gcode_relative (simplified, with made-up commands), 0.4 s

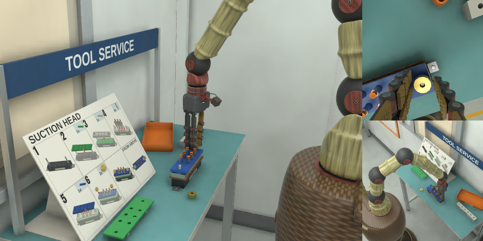R 532 -137 89, -1 0 -100, -20 -98 0, 35. Base. Camera 45 985 605, 41 -85 -34, -90 -44 3

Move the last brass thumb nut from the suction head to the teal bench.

G91 G1 X-0.6 Y0.2 Z0.0 A-0.1 B0.2 C-50.9 S35.4
